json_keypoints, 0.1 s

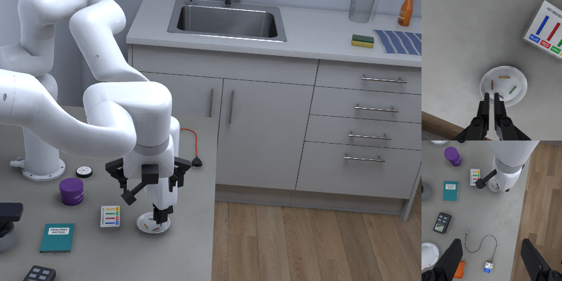R 383 -138 1089, -1 35 -94, 100 8 1, 89. L 415 57 856, 0 0 -100, -47 88 0, 7. Camera 401 -1117 1787, 9 85 -51, 100 -7 7
{"right": {"points": [385.2, -180.5, 1201.1, 329.1, -142.7, 1088.0, 437.8, -134.2, 1089.5]}, "left": {"points": [415.3, 57.1, 976.0, 408.2, 69.4, 856.1, 421.1, 45.2, 856.0]}}

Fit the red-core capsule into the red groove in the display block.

{"right": {"points": [385.1, -180.3, 1201.1, 329.0, -142.5, 1088.0, 437.7, -134.0, 1089.4]}, "left": {"points": [412.5, 55.5, 974.0, 405.2, 68.2, 854.0, 418.8, 42.9, 854.0]}}
